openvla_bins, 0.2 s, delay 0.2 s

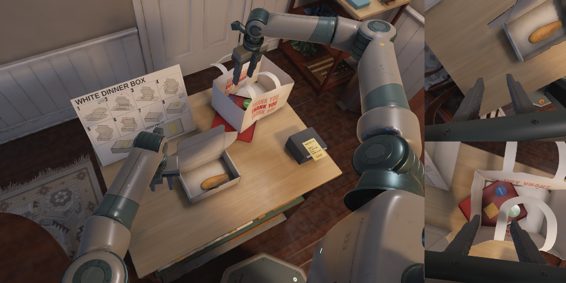R 120 -252 1156, -10 48 87, 80 -48 35, 62. L -163 145 952, -4 51 86, 99 -7 8, 46. Base. Camera 1106, 4 -51 -86

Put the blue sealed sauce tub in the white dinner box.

127 127 128 127 128 129 124 128 128 128 128 128 128 92 128 128 128
